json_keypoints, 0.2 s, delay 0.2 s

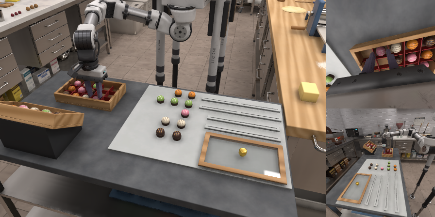R 707 -196 51, -1 0 -100, 9 -100 0, 32. Base. Camera 1403 371 603, -75 -30 -59, -37 93 0
{"arm": {"points": [708.8, -195.2, 171.5, 704.8, -169.8, 51.4, 709.7, -221.7, 51.6]}, "base": [0.0, 0.0, 0.000]}

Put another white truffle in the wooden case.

{"arm": {"points": [712.7, -130.9, 203.0, 700.0, -103.5, 82.9, 723.0, -160.1, 83.1]}, "base": [-0.2, -0.2, 0.000]}
